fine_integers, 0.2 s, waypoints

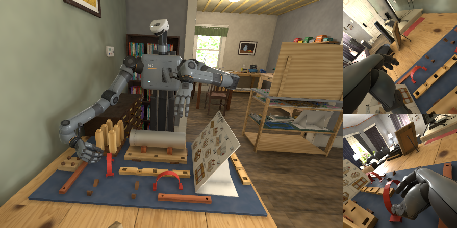R 591 -249 800, -25 88 -40, 96 27 0, 25, tips 17 26 124, 25 67 125, 6 67 125, -14 67 121. L 540 160 1056, -1 1 -100, -99 10 1, 96, tips 16 23 117, 30 -116 117, 6 -117 119, -19 -117 115. Base. Camera 1332 159 1322, -94 -5 -34, -7 100 5
59076,-24868,80003,-12579,-16573,-8215,2528,1655,2562,12364,2536,6731,12466,560,6748,12455,-1441,6745,12094,54009,15963,105646,-21071,23300,153,9600,1646,2302,11661,3020,-11623,11741,560,-11708,11853,-1902,-11696,11502,0,0,0

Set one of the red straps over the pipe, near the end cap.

59082,-25058,83102,-13406,-17657,-7487,2499,1646,2575,12364,2520,6765,12464,560,6697,12463,-1469,6750,12091,53967,15974,105678,-21065,23297,141,9600,1663,2368,11650,3017,-11676,11664,560,-11708,11848,-1931,-11720,11468,4,-1,3
